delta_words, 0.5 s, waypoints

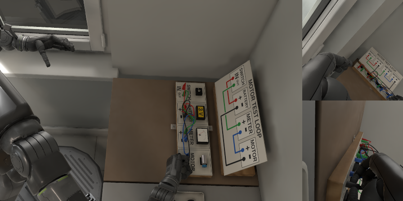R 212 1166 407, 81 49 32, -33 -6 94, 0, tips 14 36 106, 19 56 108, 7 45 63, -10 43 56, -22 42 51. L -298 1012 784, 72 15 -67, -69 6 -72, 96, tips 15 12 123, 21 -106 124, 4 -106 125, -13 -107 122, -28 -104 102. Base. Camera 1202, 5 86 50, 100 -6 0

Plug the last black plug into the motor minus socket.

R away 1 tipnear 1 tipleft 1 open 1t500499500i500501500m500500500r500500500l500499500 L right 2 tipaway 0 B500500500
